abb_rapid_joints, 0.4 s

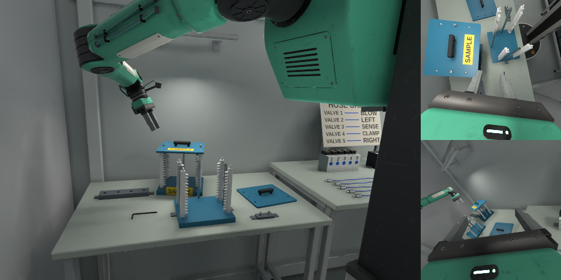R joints -32 20 54 123 -69 70 -44, 354 -469 441, 82 56 -16, 49 -81 -32, 110. L joints 72 37 -81 57 107 -86 -102, 693 287 323, -22 -41 -88, -88 48 0, 40. Torso joints 894. Base. Camera -314 464 499, 90 -38 -22, -38 -92 3
T_ROB_R: MoveAbsJ [-31.8,19.7,54.3,122.8,-69.3,69.8,-44.0], vmax, fine, tool0;
T_ROB_R: g_MoveTo 110.0;
T_ROB_L: MoveAbsJ [72.1,37.0,-81.3,56.6,106.9,-85.5,-102.4], vmax, fine, tool0;
T_ROB_L: g_MoveTo 40.4;
Set_torso [893.7];
Set_base [0.0,0.0,0.0];

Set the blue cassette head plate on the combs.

T_ROB_R: MoveAbsJ [-29.2,21.7,46.6,122.0,-64.0,62.3,-36.6], vmax, fine, tool0;
T_ROB_L: MoveAbsJ [72.1,36.9,-81.3,56.5,106.9,-85.6,-102.5], vmax, fine, tool0;
Set_base [0.0,-0.1,0.0];
